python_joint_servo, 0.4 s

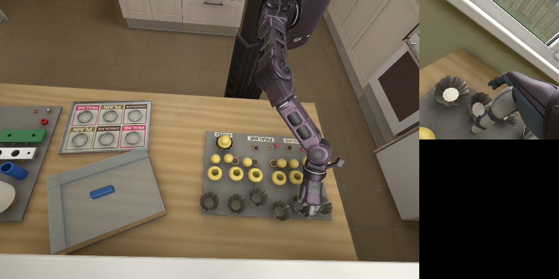R joints 92 42 -116 54 -107 42 -113, 675 -375 70, 12 8 -99, 80 -59 5, 81, tips 13 -8 104, 20 86 105, 5 86 105, -9 34 55, -18 33 50. Torso joints 648. Base. Camera 628 -788 770, -39 29 -87, 48 87 7
arm.servo_j([1.611, 0.735, -2.032, 0.938, -1.875, 0.727, -1.969])
arm.gripper.move(0.081)
arm.move_thumb(0.013, -0.008, 0.104)
arm.move_index(0.020, 0.086, 0.105)
arm.move_middle(0.005, 0.086, 0.105)
arm.move_ring(-0.009, 0.034, 0.055)
arm.move_little(-0.018, 0.033, 0.050)
torso.move(0.648)
base.move(0.000, 0.000, 0.000)

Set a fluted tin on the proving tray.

arm.servo_j([1.552, 0.724, -2.060, 0.908, -1.889, 0.655, -1.933])
arm.gripper.move(0.080)
arm.move_thumb(0.013, -0.007, 0.105)
arm.move_index(0.020, 0.086, 0.106)
